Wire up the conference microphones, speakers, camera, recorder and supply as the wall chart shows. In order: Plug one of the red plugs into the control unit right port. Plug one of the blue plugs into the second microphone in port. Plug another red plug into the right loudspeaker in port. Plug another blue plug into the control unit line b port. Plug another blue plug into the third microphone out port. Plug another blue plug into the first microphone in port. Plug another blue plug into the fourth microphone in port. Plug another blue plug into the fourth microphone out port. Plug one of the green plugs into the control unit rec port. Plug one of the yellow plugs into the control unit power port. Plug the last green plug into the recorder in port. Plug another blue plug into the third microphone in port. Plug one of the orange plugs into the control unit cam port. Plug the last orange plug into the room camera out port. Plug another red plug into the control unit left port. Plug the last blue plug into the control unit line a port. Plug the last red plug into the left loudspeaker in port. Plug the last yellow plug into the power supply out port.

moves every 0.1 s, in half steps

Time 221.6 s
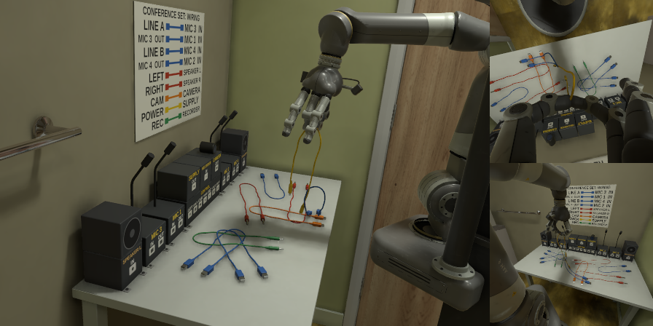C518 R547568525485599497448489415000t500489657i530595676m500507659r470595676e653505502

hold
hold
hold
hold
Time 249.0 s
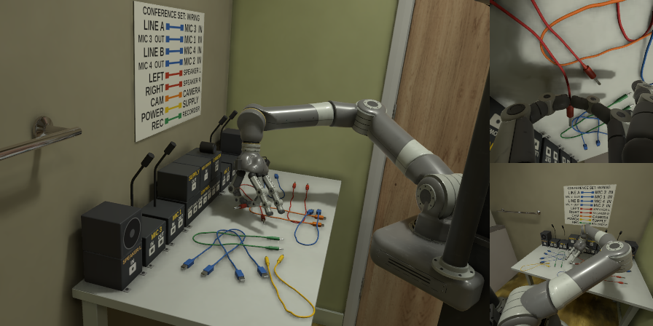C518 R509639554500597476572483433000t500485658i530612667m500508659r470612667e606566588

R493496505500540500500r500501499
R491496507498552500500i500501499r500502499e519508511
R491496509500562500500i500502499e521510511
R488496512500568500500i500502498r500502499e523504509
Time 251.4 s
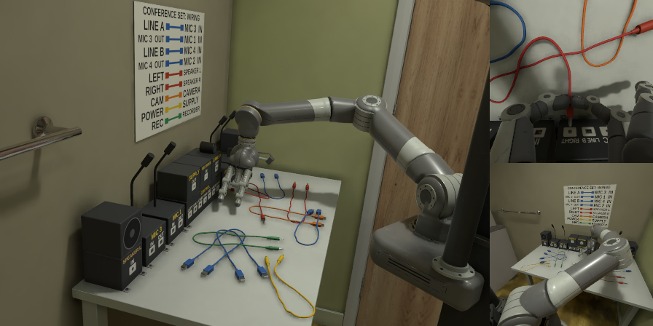C518 R503642589495600499467497406000t500485658i530615665m500508659r470617663e605563586

Ri500498501
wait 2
R498500502500502500500i500498502
R494500501i500498502r500499501
R488500502i500497502r500498501e488510500
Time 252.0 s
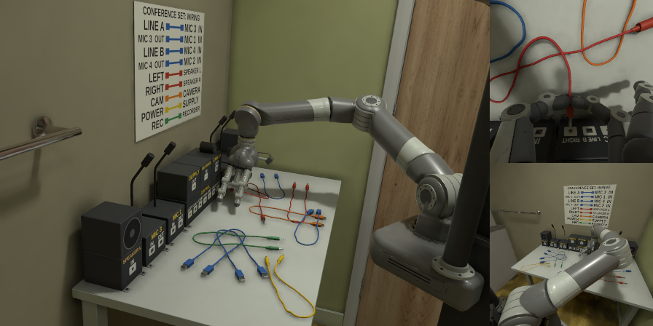C518 R503642590495600499466497406000t500485658i530613666m500508659r470618663e604563586

R485500504500502500500i500497502r500498502
R483500504498504498500i500497502r500498502
R483500504i500496503r500495504
R485500504i500496503r500497502
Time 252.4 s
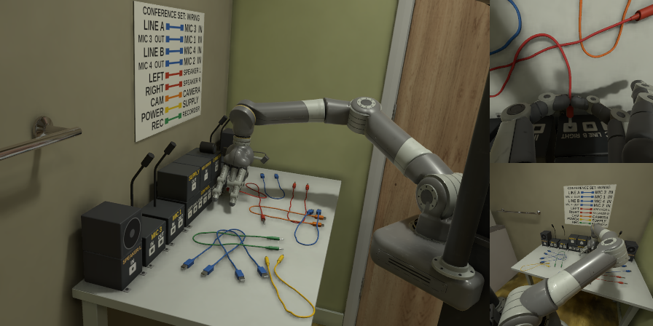C518 R499642590496600498465496407000t500485658i530610668m500508659r470616665e600565585

R489500504
R491500503501500504500
R494500501503500509500r500502498
R495500503506502515500
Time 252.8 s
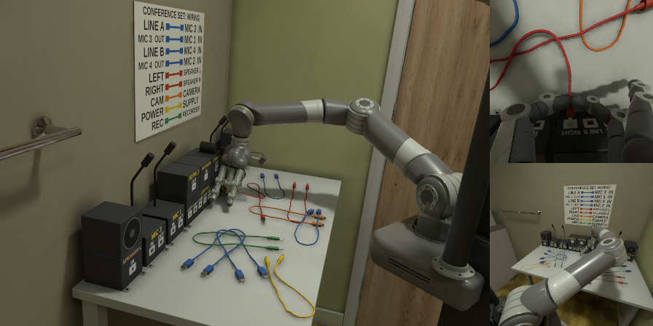C518 R497642591493600499465496407000t500485658i530607671m500508659r470609670e600565585

R498500502509500522500
R500500500510500526500r500504497
R500498500510500528500t500504498i500499500m500495498e559512525
R498498500509500524500i500498501r500503498
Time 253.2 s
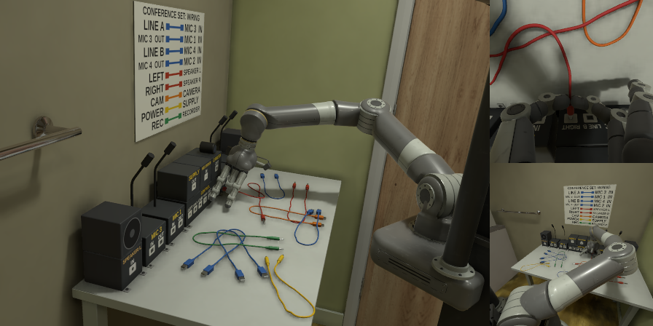C518 R496642591475597506465497407000t500485658i530606671m500509660r470607671e611566590

R500498500505498519500i500497501
R500498500502498510500i500495502
Ri500495502r500503498
R498500500500500502500i500494503
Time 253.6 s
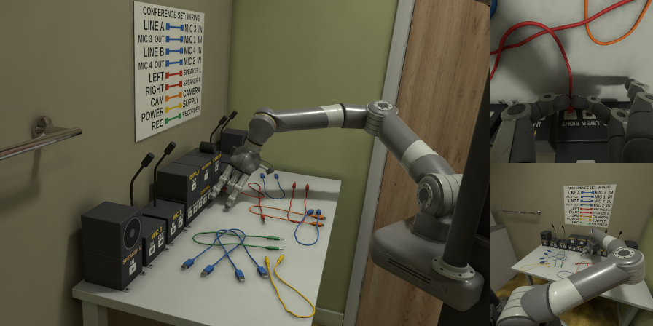C518 R496642591467594509465497406000t500486658i530601673m500509660r470607671e617567591

Rt500504498m500493496r500502499
R500500502500500500500t500505498i500496502m500492496r500501499
Rt500505497i500497501m500491495
Rt500506497m500490494
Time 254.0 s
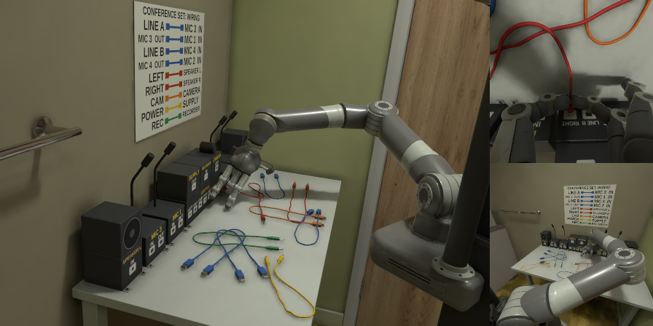C518 R496642591466594509465496406000t500486658i530597675m500509660r470608670e617568592

R498500502t500508496i500501500m500486492r500498501
R496500501500498500500t500509495i500507497m500486491r500499500
R491500503500496500500i500509496m500485491r500501499
R485500506500492500500t500510494i500508496m500484490r500501499
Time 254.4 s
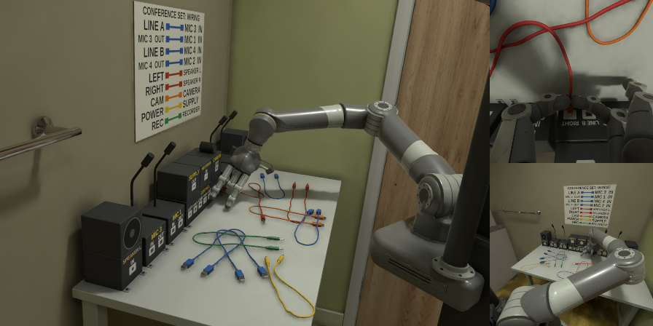C518 R495642592467594508467496406000t500486658i530601673m500509660r470607670e617568592

R479500507500488500500i500506497
R477500507500486500500t500511494m500483489r500499500
R473496506502488502500
R467496507t500511493m500481488
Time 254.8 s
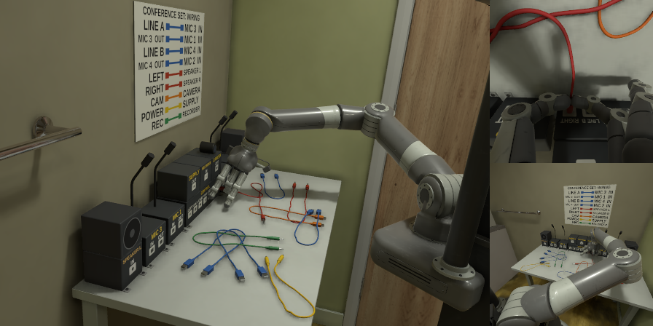C518 R492642593466594505475496403000t500486658i530607670m500509660r470607670e614569591

R469496505500496500500
R469494505t500512493m500480487r500499501
R467494507
R465494505t500513493i500499500m500478486r500498501
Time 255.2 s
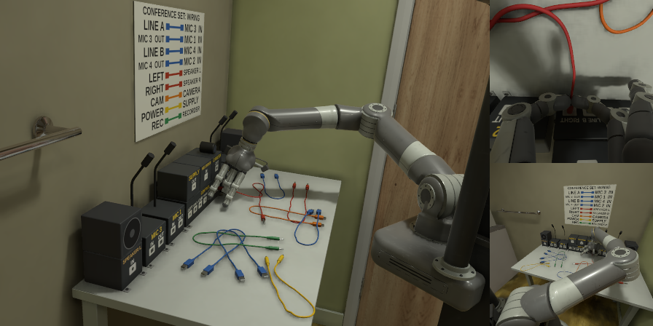C518 R491642593467594504474496403000t500487657i530607670m500509660r470606670e612570591

hold
Rt500514492i500498501m500477485r500497502
Ri500497502m500477484
hold
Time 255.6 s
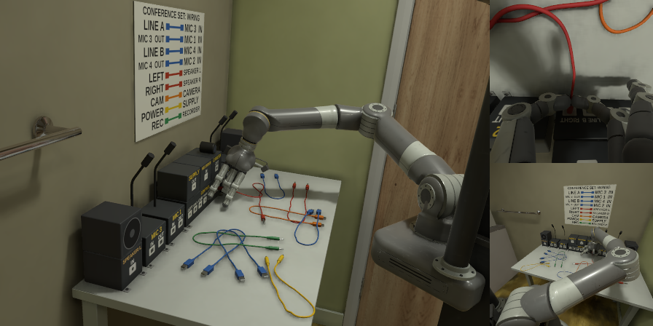C518 R491642593467594504474496403000t500487657i530605672m500509660r470605671e612570591

Rt500515491i500497502m500475483r500496502
Rt500514492i500498500m500477484r500498501
R467494507t500505496i500506496m500488491r500504497
R469494505t500492501i500516490m500507498r500510494
R473494504502498502500t500484501i500520487m500518500r500519487
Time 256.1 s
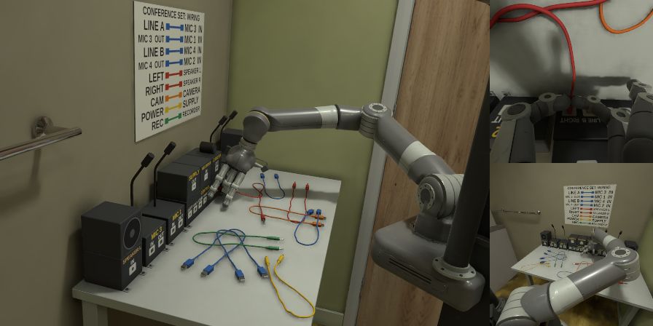C518 R491642593467594504475496403000t500486656i530608669m500509659r470608670e612570591

R479494505t500482502i500515488m500521501r500517488
R487494506502498500500t500481504m500516502r500511491e494504499
R495494507t500482504i500505496m500506500
R505498505498500498500i500503497m500501500
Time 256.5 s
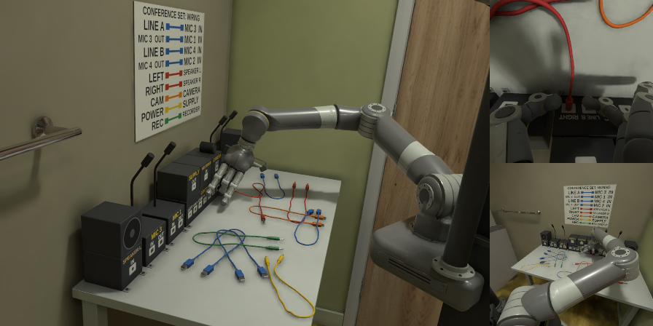C518 R490642593466594505475496403036t500469658i530619662m500529660r470624657e612570591

R512492500t500499500i500503497
R512484498t500504499i500505496
R512478498t500505500i500503497
R516470502500502500500i500503497
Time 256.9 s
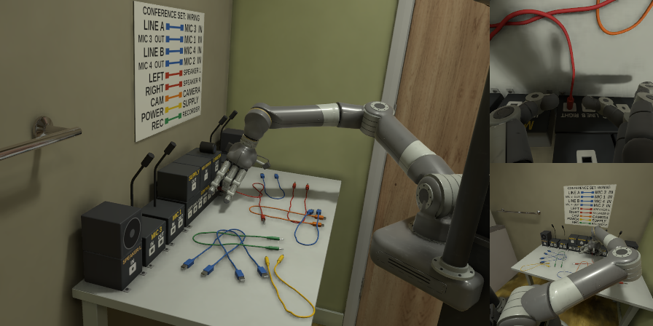C518 R493639593467594504474495403038t500468658i530620661m500529660r470625657e614568591

R521466509500504500500t500502500i500505496
R525466520500506500500i500503497e524484500
R533468537500510500500i500503497e530486502
R542476557500514498500i500505496e536488503
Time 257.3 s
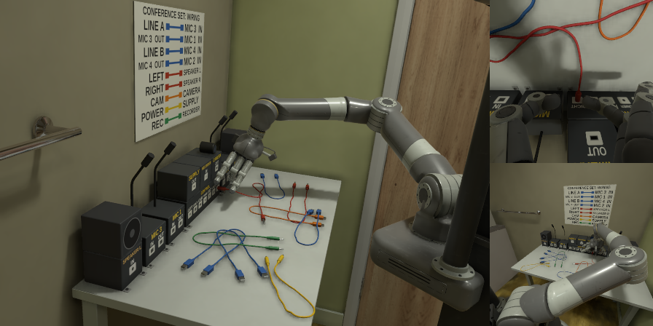C518 R498631598467594506469496405036t500469658i530618662m500529660r470625657e620564591

R546482572500518498500i500508493e540490502
R546488582500520500500e536496503
R549492590502522500500i500505496e536496503
R551496593502522500500i500501499e532496503
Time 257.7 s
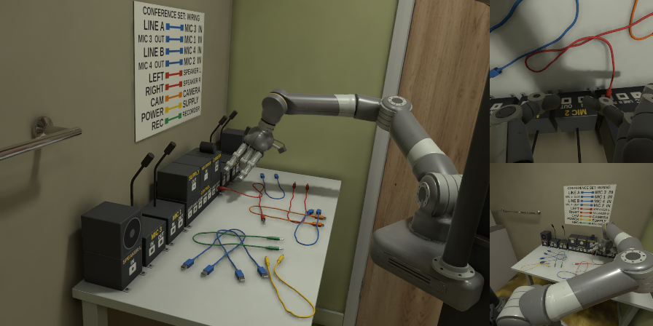C518 R509628616468594512455496411036t500470658i530625656m500529660r470625657e629562592

R549496592502522500500e526498502
R547494592502524498500e520500501
R545496590502522498500e514502502
R538500585502520500500e508506503
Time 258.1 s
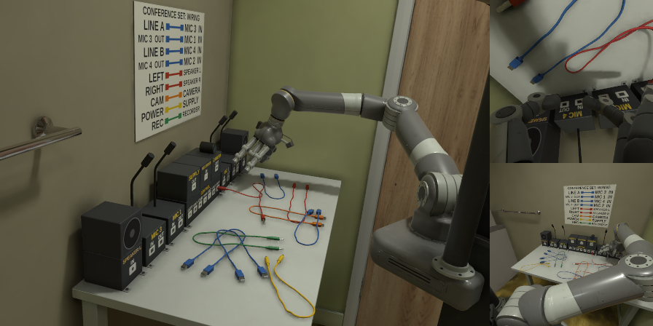C518 R520627636471594518441497420036t500470658i530625657m500529660r470625657e633563592

R533506578502518500500e502506502
R523510562502514498500e495510503
R514512544502510498500
R506514527502508500500
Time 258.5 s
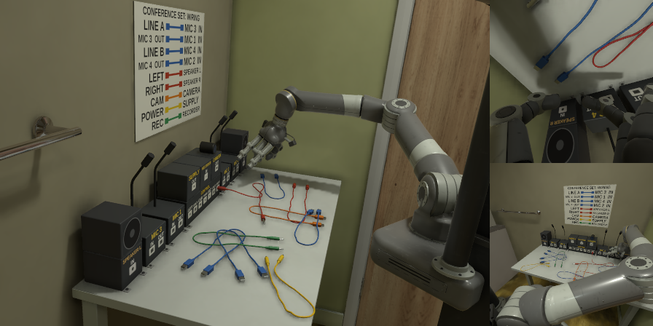C518 R526629651474594521432498427036t500470658i530625657m500529660r470625657e633565593

R502512516
R499508506
hold
R500500500
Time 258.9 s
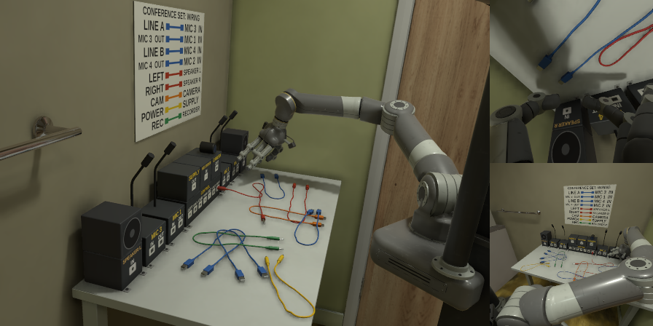C518 R526631653474594522431498428036t500470658i530625657m500529660r470625657e632566593

R500500500
hold
hold
R500502500500502500500
R500508500t500504498i500498502m500493497r500498502
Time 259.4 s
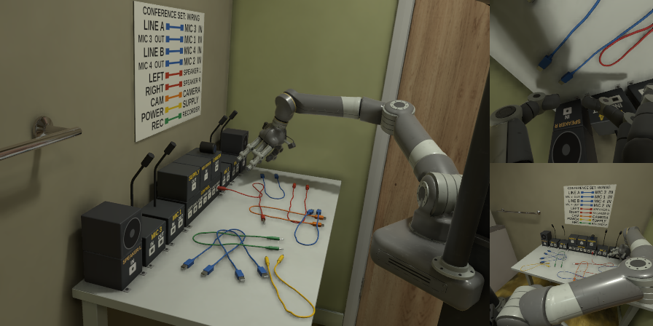C518 R526632653474594523430498429036t500470658i530625657m500528660r470625657e632566593

R500518500500504500500t500503500i500499500m500497500r500500499
R500528500500506498500t500505498i500498501m500492497r500498502
R500538498500508498500t500511496i500496504m500484493r500496504
R500544498500508500500t500501500i500503497m500498500r500502498e501522508
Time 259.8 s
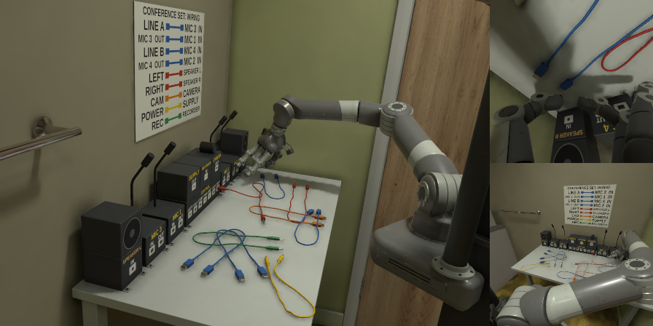C518 R526639653476594524427499432017t500477655i530619662m500516655r470621660e632568594

R502544500t500498502i500504497m500505503r500503497
R500538500500502500500i500505495
R500530500
R500524500i500502498r500501499
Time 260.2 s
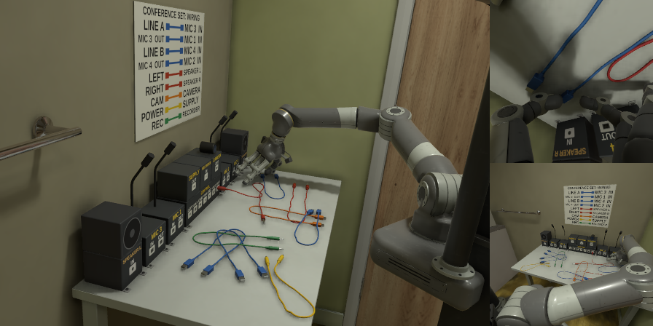C518 R526647653477594524426499433028t500473658i530624657m500524660r470624657e632572595

R500518500
R500514498
R500510500
R500506500i500499501
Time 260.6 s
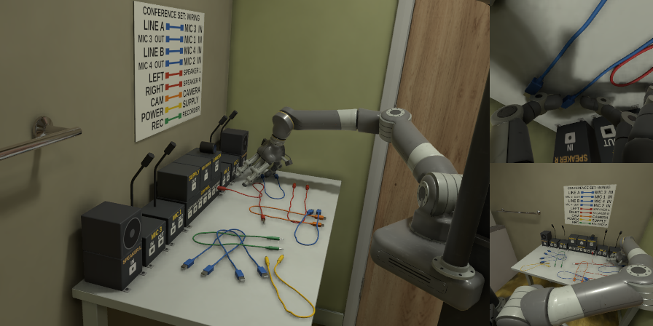C518 R526649653476594524425498433029t500473658i530626656m500525660r470624657e632573596

hold
Ri500498502
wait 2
Rt500505500m500495500
Ri500499501
hold
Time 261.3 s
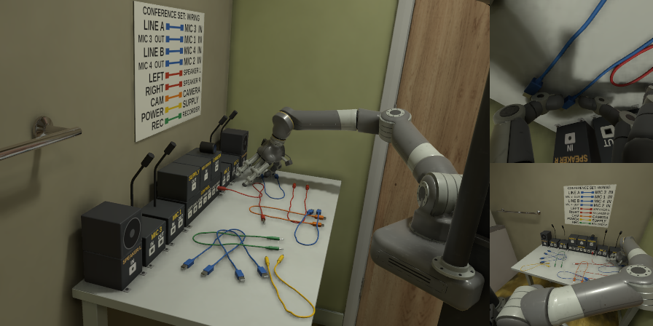C518 R526649653476594524425497433022t500476657i530626656m500521660r470624657e632574596

Rt500503500m500495500
Rt500502501m500495501
Rt500503500
Rt500503500m500495500
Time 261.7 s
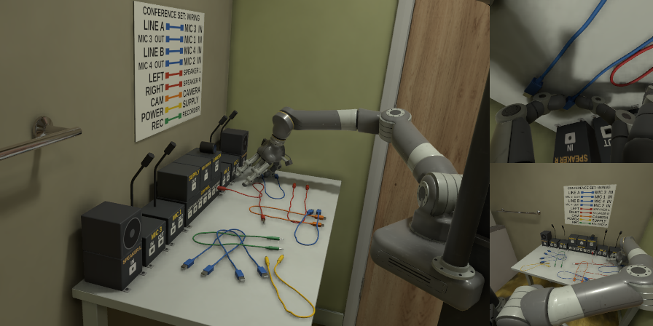C518 R526649653476594524425498433015t500479658i530626656m500516661r470624657e632574596

Rt500504500m500499499
Rt500500499i500498502m500497499
Rt500502499i500494505m500494497r500495504
Rt500503498i500493506m500490495r500493506
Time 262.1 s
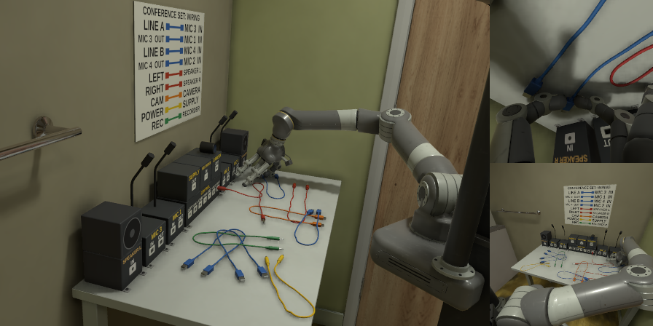C518 R526649653476594523426497433011t500480657i530625657m500514660r470622659e632574596

Rt500504498i500493506r500493506
Rt500507497i500493506m500490495r500492506
Ri500493506r500492506
Rm500491496r500492506
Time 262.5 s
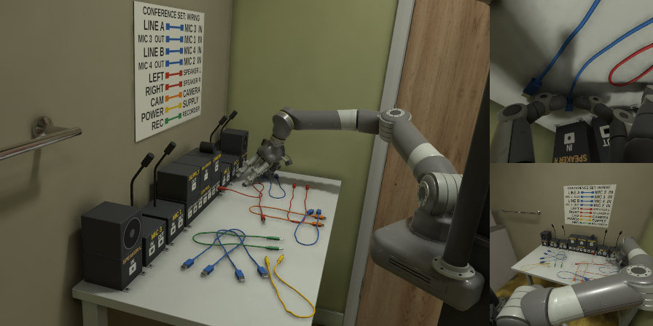C518 R526649653475594523426497433009t500480657i530624658m500513659r470613666e632574596

Rt500507497i500493506r500492505
Rr500492505
Rr500492505
Ri500493506m500490495r500492505
